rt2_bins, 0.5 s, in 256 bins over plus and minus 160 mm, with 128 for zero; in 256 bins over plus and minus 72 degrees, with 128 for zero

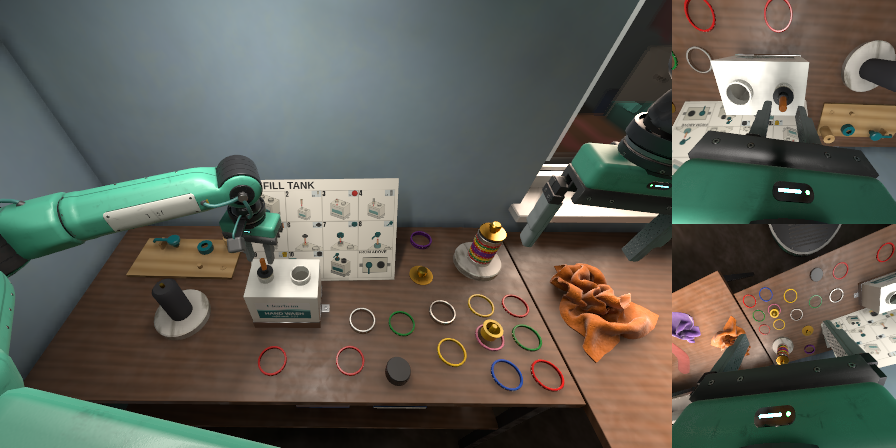R 430 -239 472, 0 0 -100, 1 100 0, 110. L 511 258 228, 0 0 -100, -1 100 0, 36. Base. Camera 135 15 749, 69 13 -71, 18 -98 0

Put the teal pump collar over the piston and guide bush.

0 128 128 128 128 128 128 0 156 178 131 128 128 156 116 128 128 128
